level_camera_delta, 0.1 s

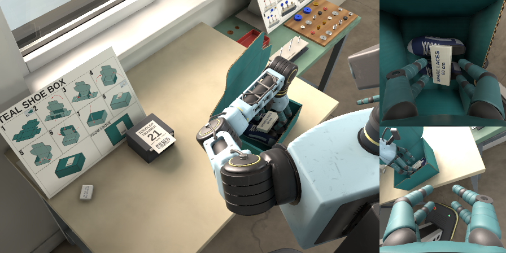R 570 935 810, -69 67 28, 68 47 56, 35, tips 19 -25 131, 19 25 131, -19 25 131, -19 -25 131. L 276 1004 818, 0 100 0, 82 0 -57, 56, tips 18 36 131, 19 -36 131, -19 -36 131, -19 36 131. Base. Camera 1866, 1 79 61, 100 -1 0

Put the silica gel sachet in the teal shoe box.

R500500500500500500501t500500500i500500500m500500499r500500500 L481470480504500497501t500500500i500500500m500500500r500500500 B500500500
